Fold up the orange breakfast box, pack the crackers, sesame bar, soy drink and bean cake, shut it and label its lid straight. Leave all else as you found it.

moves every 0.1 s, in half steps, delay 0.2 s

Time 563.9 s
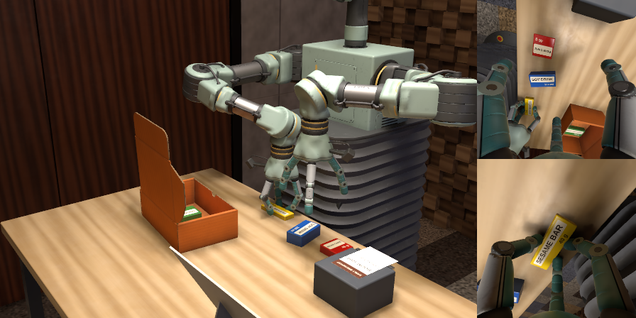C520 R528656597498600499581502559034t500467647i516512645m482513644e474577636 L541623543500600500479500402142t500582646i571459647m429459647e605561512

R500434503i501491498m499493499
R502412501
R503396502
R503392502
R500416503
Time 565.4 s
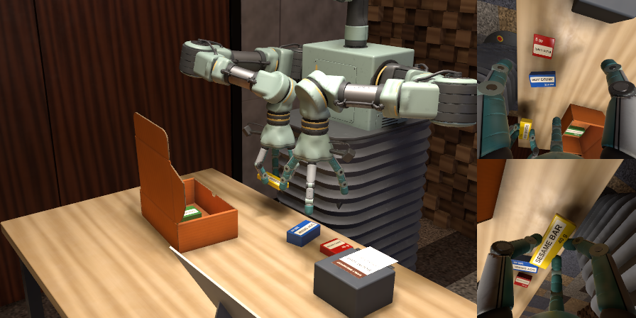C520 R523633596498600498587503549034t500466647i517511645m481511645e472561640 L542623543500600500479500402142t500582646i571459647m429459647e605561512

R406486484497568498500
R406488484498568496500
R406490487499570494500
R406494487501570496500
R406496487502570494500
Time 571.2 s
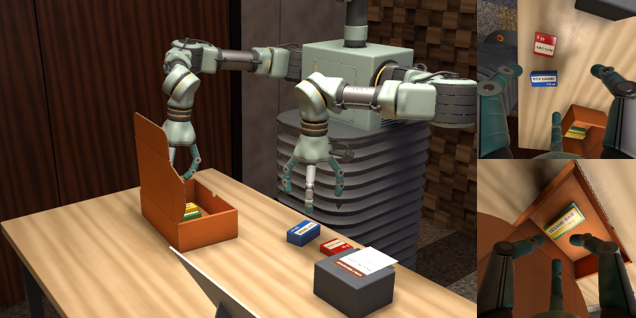C520 R457627587487599494579507439046t500469647i527516646m473516647e463563660 L542625545500600500480500402114t500566647i556468647m445468647e604562512

R480464535505408529500 L501510518t500493500i496502500m504502500
R479462540506408528500 L501510518t500492500i497502500
R478464541509408527500 L501510518500498500500t500497500i491505499m510506499
R478466544512408527500m499500500 L501510518t500501500i499501500m501501500
R479468542513412526500 L502510517t500498500
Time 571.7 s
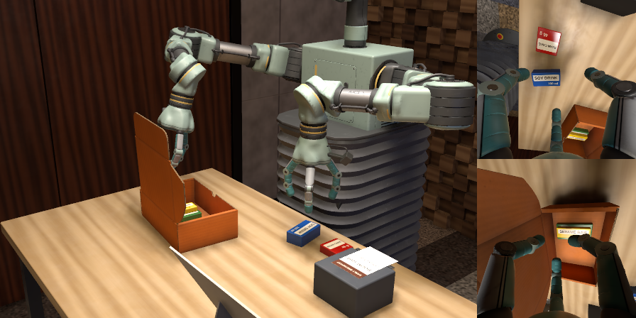C520 R453620592475596485597524490043t500470647i526515646m475515646e461556671 L541627548500600500480500402096t500558647i548472647m452472647e602563512

R485478532510436520500 L500506513
R492484519506462512500
hold
hold
L502498501
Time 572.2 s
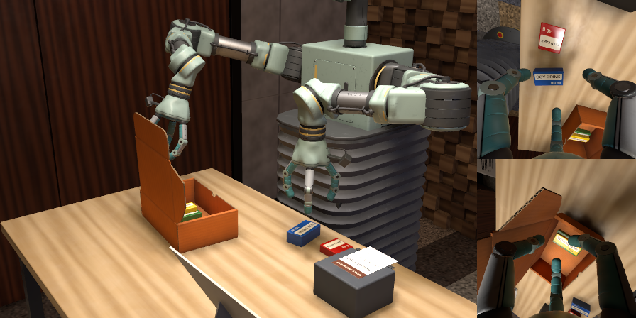C520 R449615599470593477584537541044t500470647i526515646m474515647e460551682 L541629550500600500481500402092t500554647i546473647m453473647e600563512

hold
R501496506500496500500
R493490515504472508500 L502502507
R485480529509446517500 L501506511
R478474541513424523500e504480557 L502508517
R474472549515414527500 L501510518500498500500
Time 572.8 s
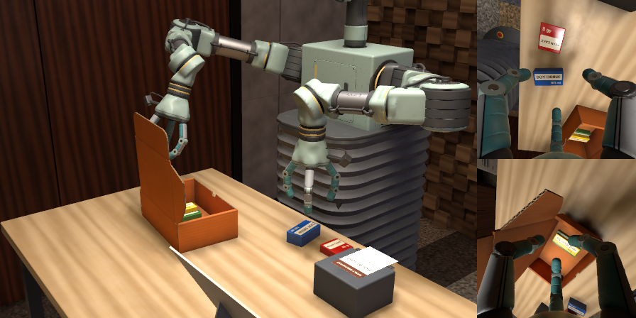C520 R449615599470593476582537543044t500470647i526515646m474515647e460551683 L541629550500600500481500402092t500554647i547473647m453473647e600564512

R472470552516410528500 L501510518
R469472552516410528500 L502510517
R466472552516410528500 L502510517
R465472551515410530500 L502510517
R462474551515408532500 L502512517500498500500
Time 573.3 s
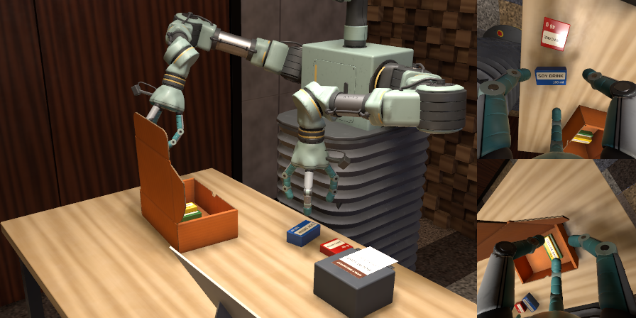C520 R444610607470590468538542582044t500470647i526515646m474515647e461547696 L541631553500600500482500402092t500554647i547473647m453473647e598565513

R459474552515408532500 L502512517
R456476552514408534500 L502512517
R456476549512414533500 L502514517
R467482535509436525500 L503530512
L502546507
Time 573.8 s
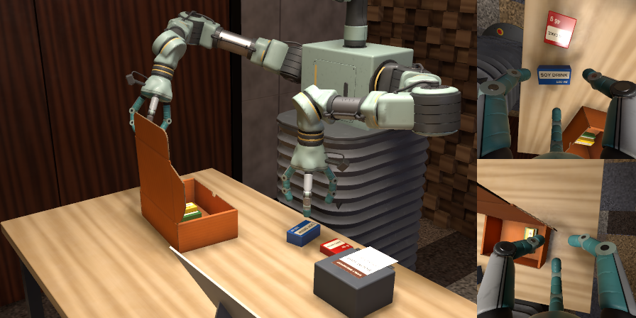C520 R437606616474588461482535592044t500470647i526515646m474515647e463548710 L541634556500600500483500402092t500554647i547473647m453473647e596566513

L502542504
hold
L501510498
hold
hold
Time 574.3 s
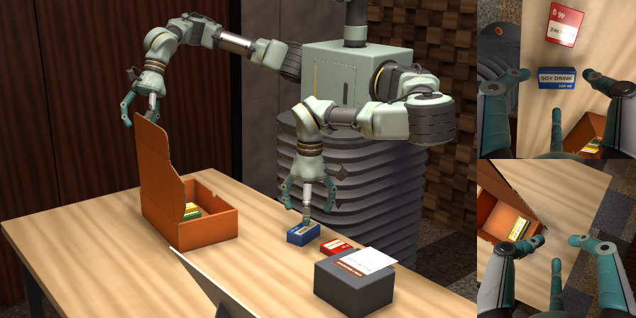C520 R432603621476587456448527581044t500470647i526515646m474515647e464549715 L541641558500600500483500401092t500554647i547473647m453473647e594571513

L502498501
hold
hold
R503498500
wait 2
L503512500
L503528500500502500500
R503498500 L503540500
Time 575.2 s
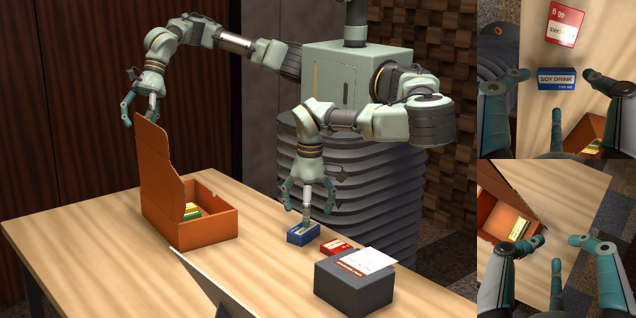C520 R432603621476587456448527581044t500470647i526515646m474515647e464549715 L541641558500600500483500401092t500554647i547473647m453473647e594571513

L503544500500504500500
L503542500
L503540500
L502538501
L502536501
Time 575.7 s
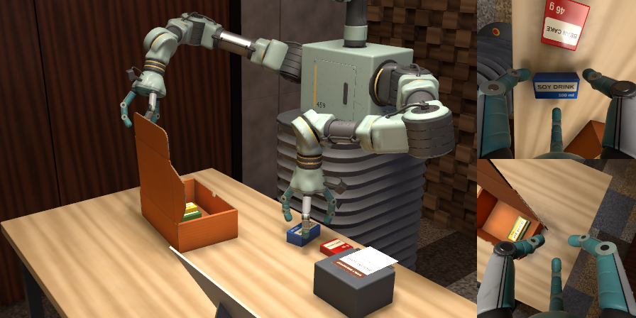C520 R432604621476587456448526581044t500470647i526515646m474515647e464549715 L541649557500600500481500402092t500554647i547473647m453473647e594576513

L502526501
hold
hold
hold
hold
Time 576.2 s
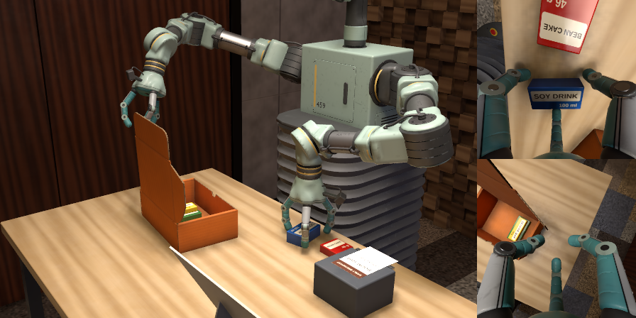C520 R432604621476587456448526581044t500470647i526515646m474515647e464549715 L541655557500600500481500402092t500554647i547473647m453473647e594581513

Lt500497500i497502500m503502500
Lt500496500i496502500m504502500
Lt500496500
Lt500496500i496502500m504502500
Lt500495500i496502500m504502500
Li496502500m504502500
Lt500495500i496502500m504502500
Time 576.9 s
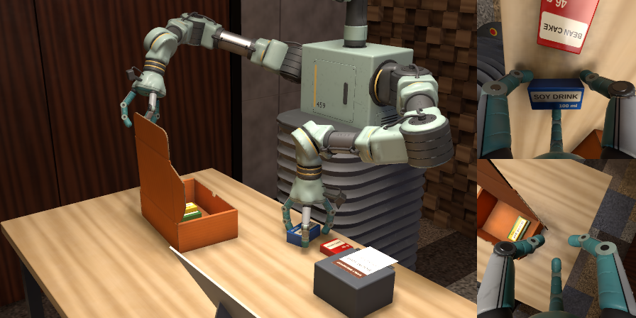C520 R432604621476587456448527581044t500470647i526515646m474515647e464549715 L541655557500600500481500402083t500550647i543475647m457475647e594581513

Lt500495500i496503500m504503500
Lt500495500i495503500m504503500
Lt500495500i495503500m505503500
Lt500494500i495503500m505502500
Lt500494500i495503500m505502500
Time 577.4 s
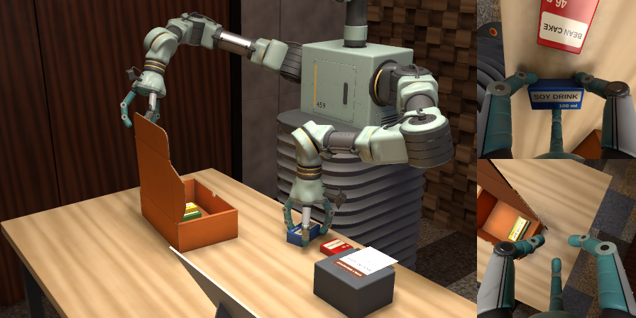C520 R432604621476587456448527581044t500470647i526515646m474515647e464549715 L541655557500600500481500402070t500542647i537479647m463479647e594581513

Lt500494500i495503500m501500500
Lt500498499i497501499m503502499
Lt500495498i494502498m508505498
Lt500493498i490504497m513508497
Lt500491498i489505497m514509496
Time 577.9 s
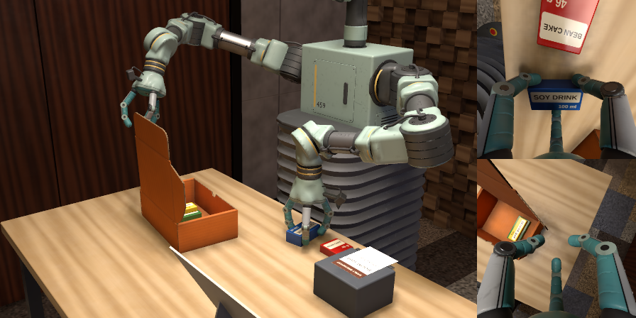C520 R432604621476587456448526581044t500470647i526515646m474515647e464549715 L541655557500600500481500402060t500537647i532482647m465479647e594581513

Li489504497m515509496
Lt500492498i490502498m514509496
Li491501498m513509496
L502498501i491500498
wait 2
L502480501
L502462501
L502436501i491499498
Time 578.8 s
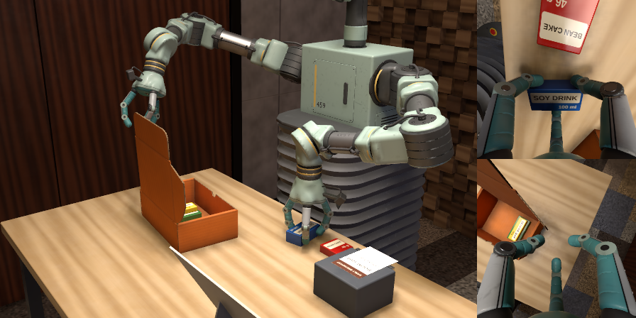C520 R432604621476587456448526581044t500470647i526515646m474515647e464549715 L541655557500600500481500402055t500534646i529485646m465480647e594581513

L502418501
L503400500i491504497m514508496
L503396500
L502420501
L502452501
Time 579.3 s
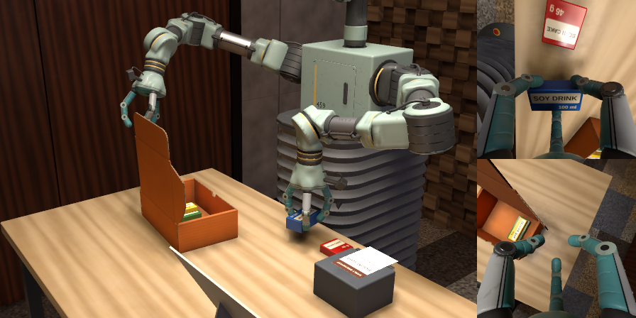C520 R432604621476587456448526581044t500470647i526515646m474515647e464549715 L541644557500600500481500402055t500534646i528484646m465480647e594573513

hold
hold
Li491500498
hold
R504496501 L495496503500500503500
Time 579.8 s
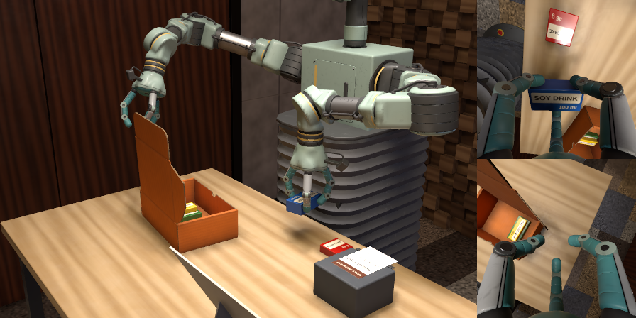C520 R432604621476587456448527581044t500470647i526515646m474515647e464549715 L541634557500600500481500402054t500533646i528487645m465480647e595566513

L460496512499504514500
L417494521499508524500
L381492526497512526500
L361488528497514520500
L355486526495516509500i490499498m514509496
L352484523496516499500
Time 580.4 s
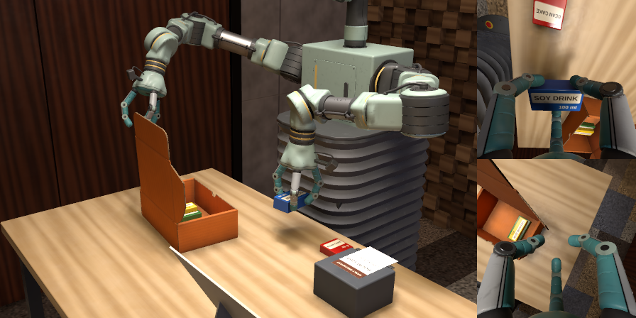C520 R432603621476587456448526581044t500470647i526515646m474515647e464549715 L534634559493600500479498402054t500533646i528486645m465480647e589567514

L351484520496518489500
L350484519497520485500
L350486516498522483500
L350488516500524484500
L351496515501526488500
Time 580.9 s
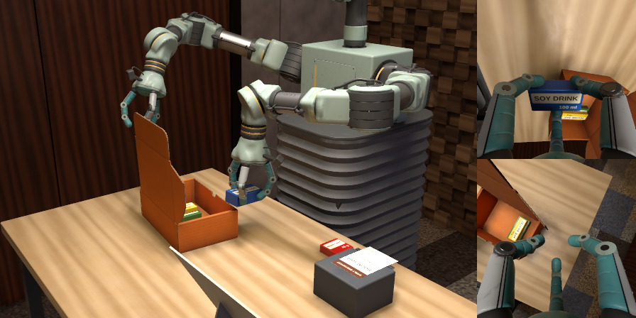C520 R432603621476587456448526581044t500470647i526515646m474515647e464549715 L502632563492600498467496406054t500533646i528485645m465480647e564566525

L361500515502526494500
L400504510504520498500
L447502506502512501500
L482500501
hold
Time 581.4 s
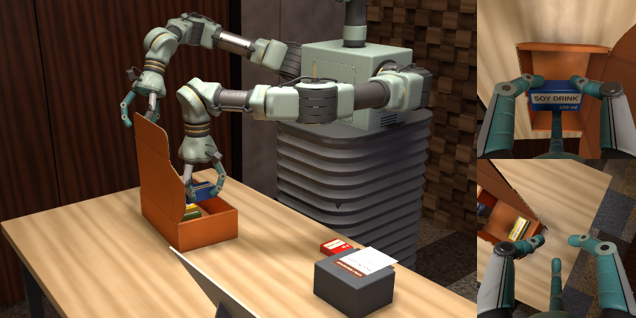C520 R432604621476587456448527581044t500470647i526515646m474515647e464549715 L474631567501600500452500412054t500533646i528485645m464480647e541570545

hold
hold
L506524499i491499498m515507496
L508552499500502500500
L511576499
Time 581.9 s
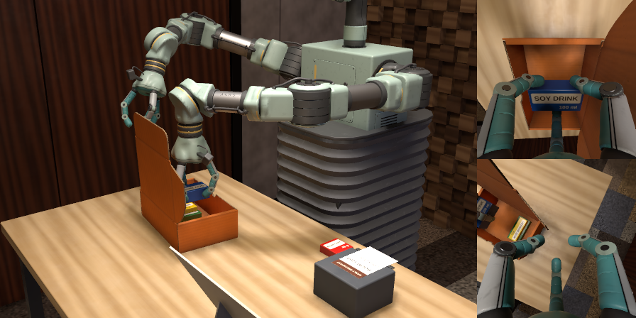C520 R432603621476587456448526581044t500470647i526515646m474515647e464549715 L471632567500600500450500414054t500533646i528485645m464480647e539571547

L508584499
L506582499
L503574500
L504560501
L504546501t500497499i493500499m511506498
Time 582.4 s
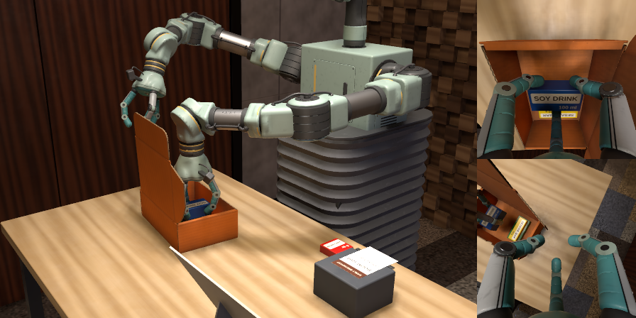C520 R432604621476587456448527581044t500470647i526515646m474515647e464549715 L472645566500600500449500414054t500532646i528485645m465480647e540580547

L504528501t500499500i498500500m504502500
Lt500501500i501500500m499500500
L503502500t500502500i502499500m498499500
Lt500504500i503498500m498499500
Lt500505500i504497500m497498500
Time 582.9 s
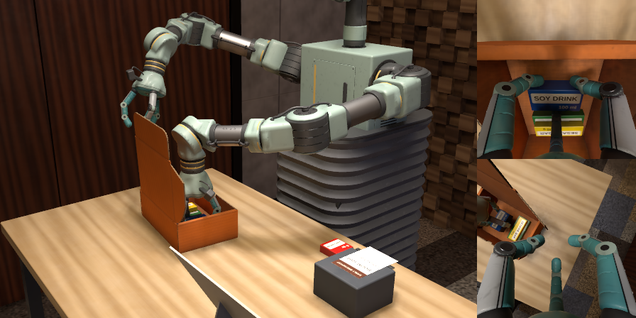C520 R432603621476587456448527581044t500470647i526515646m474515647e464549715 L472654567500600500449500414055t500533646i528485646m463479647e540586548

Lt500511500i510493500m493496499
Lm495497499
Lt500507501i507495501m499499500
Lm502501500
hold
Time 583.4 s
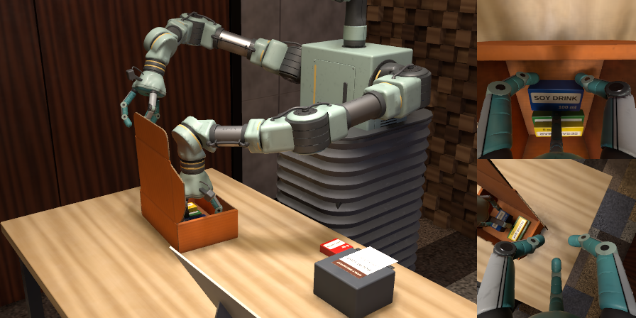C520 R432603621476587456448527581044t500470647i526515646m474515647e464549715 L472654567500600500449500414074t500543646i537480646m457475647e540586548

Lt500501500
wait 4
L504496498
hold
hold
hold
L504468501
L504438501
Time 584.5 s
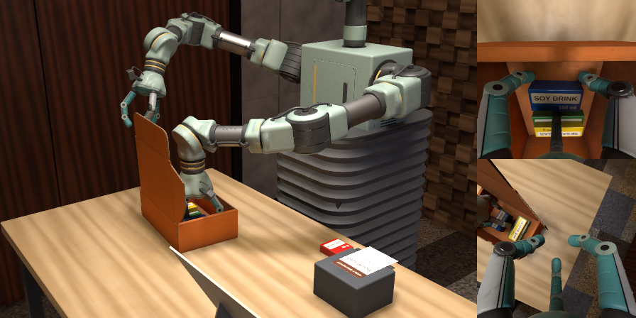C520 R432603621476587456448527581044t500470647i526515646m474515647e464549715 L472654566500600500449500414078t500547647i540477647m459476647e540586547

L503412500
L503404500
L504402501
L504406501
L503430500
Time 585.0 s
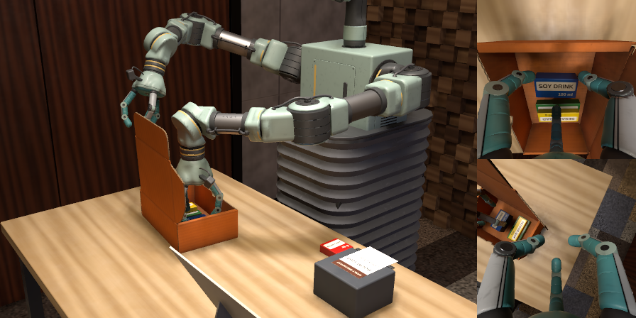C520 R432603621476587456448527581044t500470647i526515646m474515647e464549715 L472644566500600500449500414078t500547647i540477647m459476647e540579546

L503458500
hold
hold
hold
hold
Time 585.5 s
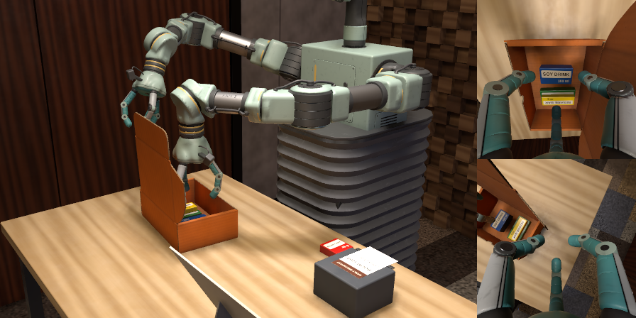C520 R432603621476587456448527581044t500470647i526515646m474515647e464549715 L472632566500600500449500414078t500547647i540477647m459476647e540572546

L546496493500500503500t500508500i507496500m494497500
L589494484502498504500
L623494473501496506500t500506500
L638496467502496504500
L641498461502494504500m499499500
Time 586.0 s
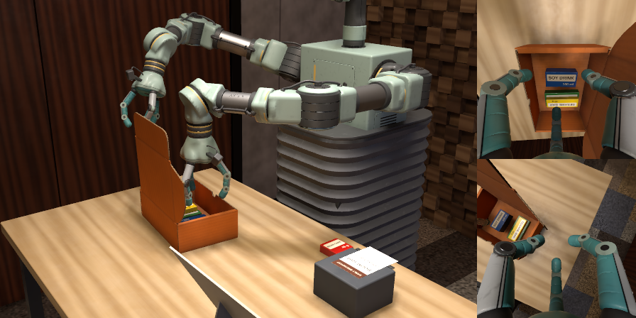C520 R432604621476587456448527581044t500470647i526515646m474515647e464549715 L479631565499600500449499414089t500553647i546474647m455474647e544571542

L640500458502494501500
L637502455503494500500
L637506452501494498500
L638508451502492497500
L638512451
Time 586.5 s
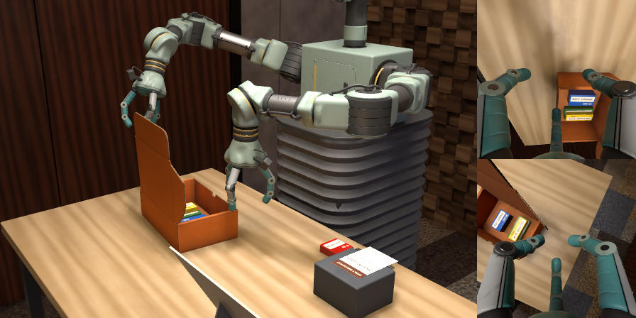C520 R432603621476587456448527581044t500470647i526515646m474515647e464549715 L505631557496600500453499412092t500554647i547473647m453473647e566570523

L637514452501494496500
L636516454500494497500
L635518458498494496500
L637518462498494496500
L637520468
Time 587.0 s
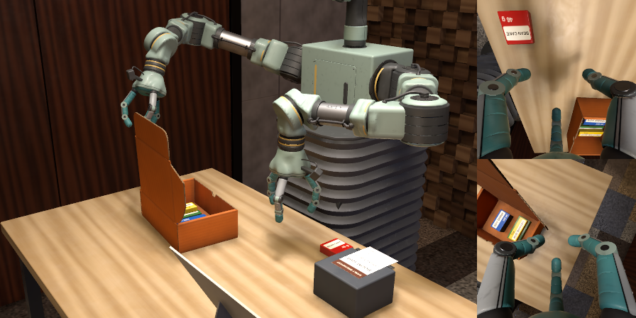C520 R432603621476587456448527581044t500470647i526515646m474515647e464549715 L531634548497600501457499410092t500554647i547473647m453473647e591571513

L632524472
L597538480500498497500
L559552490
L524544499
L507528501
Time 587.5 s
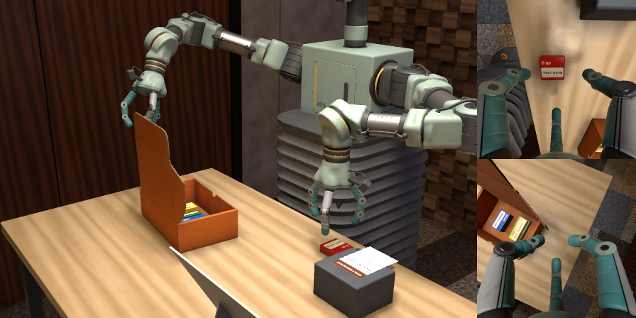C520 R432603621476587456448526581044t500470647i526515646m474515647e464549715 L555640542499600500459499409092t500554647i547473647m453473647e617574511

hold
hold
hold
hold
hold
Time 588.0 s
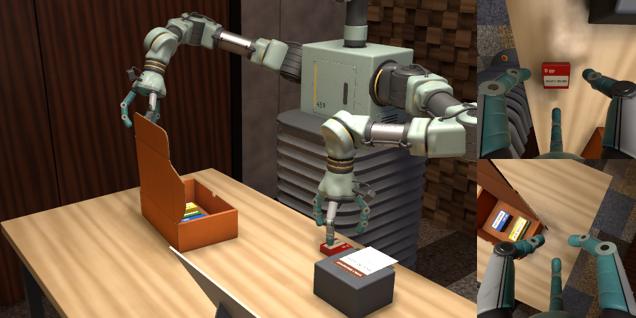C520 R432603621476587456448526581044t500470647i526515646m474515647e464549715 L556645541500600500459500409092t500554647i547473647m453473647e620578511

hold
hold
L499498502
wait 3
L500514503
L500530503500502500500
L500542503
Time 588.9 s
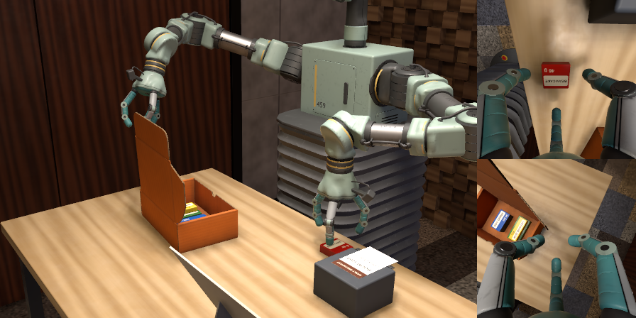C520 R432603621476587456448526581044t500470647i526515646m474515647e464549715 L556645541500600500459500409092t500554647i547473647m453473647e619578511

L502544501
L502542501
L502540501
L503528502
L502516501
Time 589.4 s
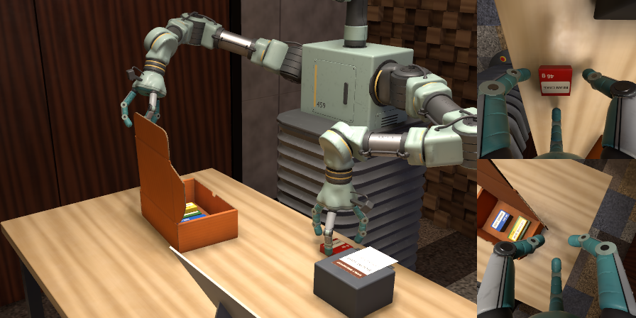C520 R432603621476587456448526581044t500470647i526515646m474515647e464549715 L556652541500600500458500409092t500554647i547473647m453473647e619582511

hold
L502500501
hold
hold
Lt500495500i496502500m504502500
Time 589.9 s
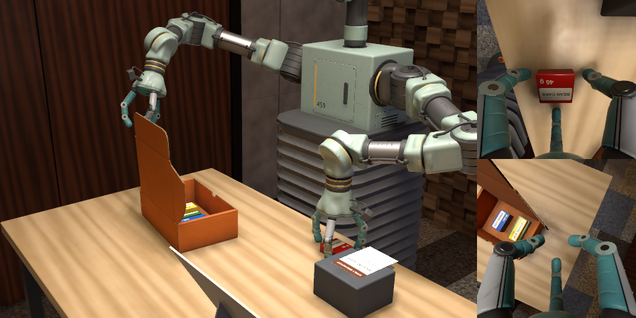C520 R432603621476587456448526581044t500470647i526515646m474515647e464549715 L556656542500600500458500409092t500554647i547473647m453473647e619584512

hold
Lt500495500i496502500m504503500
Lt500495500i496502500m504503500
Lt500495500i496502500m504503500
Lt500495500i496502500m504502500
Lt500495500i496502500m504502500
Lt500495500i496502500m504502500
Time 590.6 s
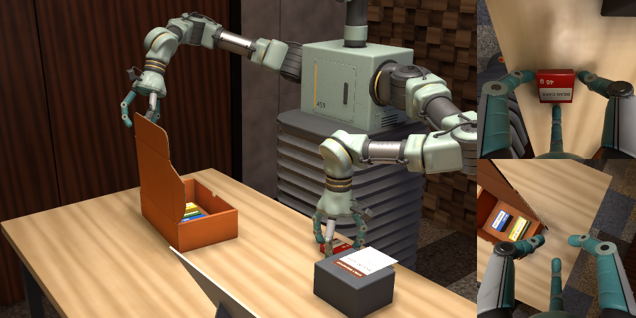C520 R432603621476587456448526581044t500470647i526515646m474515647e464549715 L556656542500600500458500409080t500547647i542476647m458476647e619584512

Lt500495500i495503500m504502500
Lt500495500i495503500m505502500
Lt500495500i495503500m505503500
L502498501t500499500i500500499m505503500
Lm505503500
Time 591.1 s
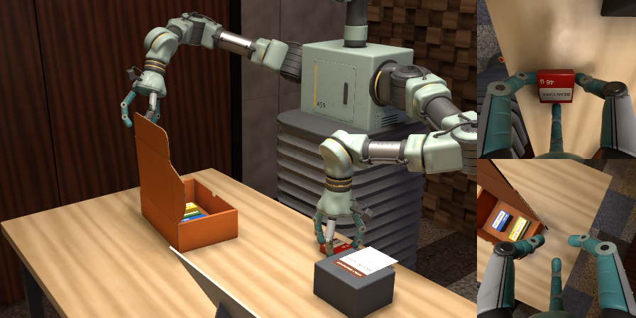C520 R432603621476587456448526581044t500470647i526515646m474515647e464549715 L556656542500600500458500409066t500539647i536479647m464479647e619584512

Lm505503500
Li500501500m505503500
Lm505503500
Lm505503500
Lm505503500
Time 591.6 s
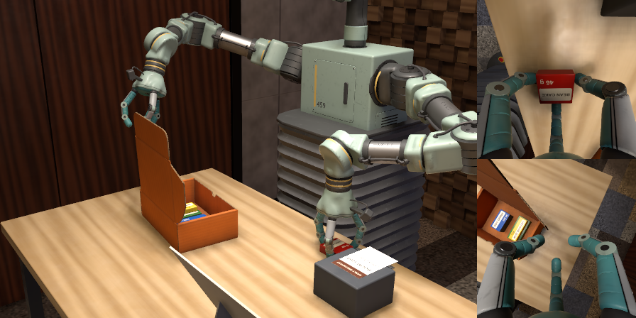C520 R432603621476587456448526581044t500470647i526515646m474515647e464549715 L556656542500600500458500409060t500539647i536478646m472483647e619584512

Lt500497499i497502500m503502499
Lt500493498i492504498m506503497
Lt500489497i487507497m509505496
hold
Lt500491498
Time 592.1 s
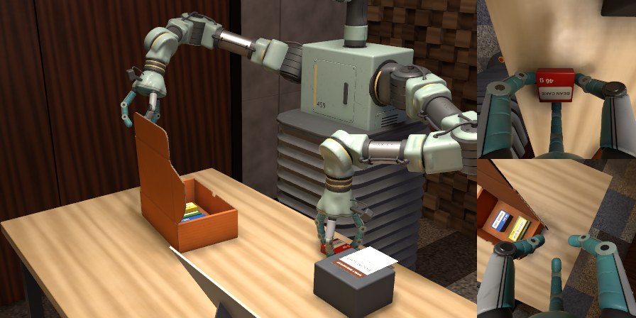C520 R432603621476587456448526581044t500470647i526515646m474515647e464549715 L556656542500600500458500409056t500538646i536479647m476486647e619584512

Li490508497
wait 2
L502480501
L502460501
L502432501
L502412501
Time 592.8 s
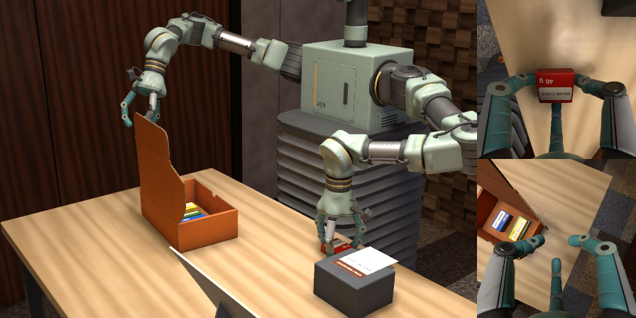C520 R432603621476587456448526581044t500470647i526515646m474515647e464549715 L556656542500600500458500409054t500537646i535479646m476486646e619584512

L502396501
L502392501
L502416501
Li490509497
hold
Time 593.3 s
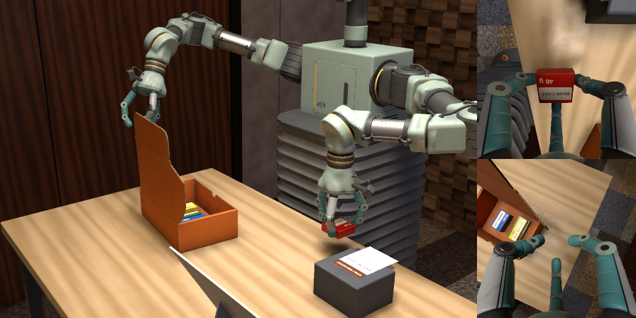C520 R432603621476587456448526581044t500470647i526515646m474515647e464549715 L556640541499600500458500409054t500537646i535479646m476486646e620575511

hold
hold
hold
L461496517501500506500
L420494534501500511500
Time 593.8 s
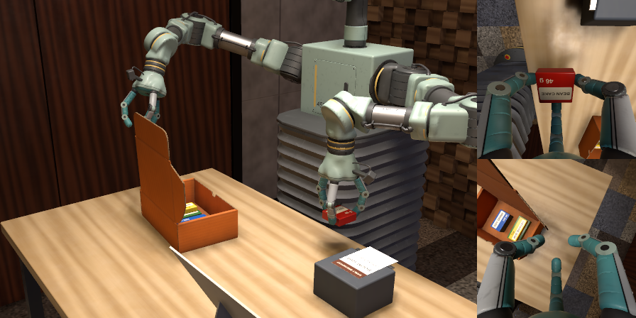C520 R432603621476587456448526581044t500470647i526515646m474515647e464549715 L556634541500600500458500409054t500537646i535480646m476486646e620572511

L384494546502500514500
L371492551500500513500
L367490553
L367488553
L365486552500502503500
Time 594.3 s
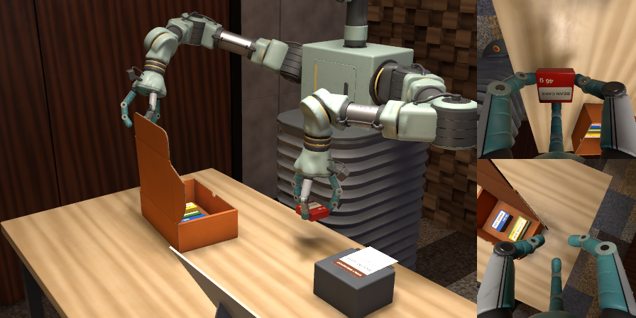C520 R432603621476587456448526581044t500470647i526515646m474515647e464549715 L539633548494600501458498409054t500537646i535480646m476486646e606572511

L365486549500502500500
L363488548498504496500
L362488546497504495500
L362490546498504493500
L363490545498506493500
